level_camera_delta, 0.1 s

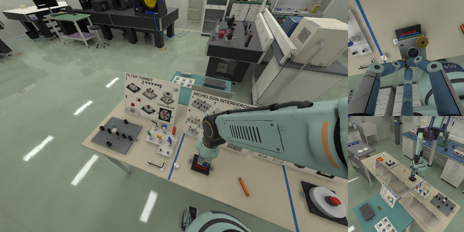R 132 531 191, 0 100 1, 46 0 -89, 10, tips 0 -11 145, 13 3 145, -9 11 145. Base. Camera 699, 0 78 63, 100 0 0

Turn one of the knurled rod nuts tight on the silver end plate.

R500500500500500500511t500490501i505507501m492501501 B500500500
